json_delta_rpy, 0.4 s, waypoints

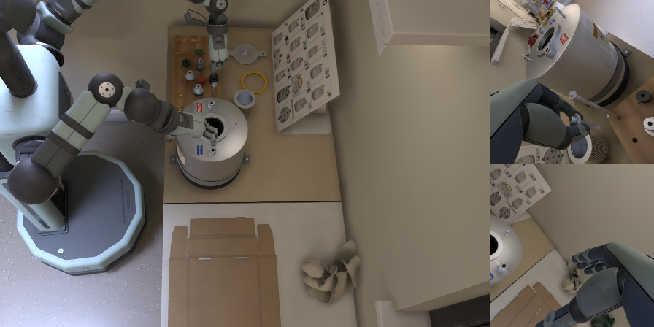R 453 -216 1227, 0 0 -100, 100 0 0, 81, tips 13 -10 103, 18 89 104, 3 90 105, -11 90 102. L 561 148 970, 0 -1 -100, -2 100 -1, 0, tips 13 -31 104, 13 -48 105, 5 -38 53, -8 -36 47. Base. Camera 412 -730 2264, 14 38 -91, 99 -14 9

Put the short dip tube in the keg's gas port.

{"right": {"position": {"x": 0.1, "y": 0.0, "z": -0.1}, "rotation": {"roll": 0.0, "pitch": -0.1, "yaw": 0.0}}, "left": {"position": {"x": -6.4, "y": -40.5, "z": 78.8}, "rotation": {"roll": -0.9, "pitch": 0.3, "yaw": 0.9}, "thumb": {"thumb_x": 0.7, "thumb_y": -6.1, "thumb_z": -2.6}, "index": {"index_x": 1.0, "index_y": 6.2, "index_z": -2.2}, "middle": {"middle_x": 0.0, "middle_y": 0.0, "middle_z": -0.2}, "ring": {"ring_x": 0.0, "ring_y": -0.1, "ring_z": -0.1}}, "base": {"forward": 0.1, "left": 0.1, "turn_left": 0.0}}
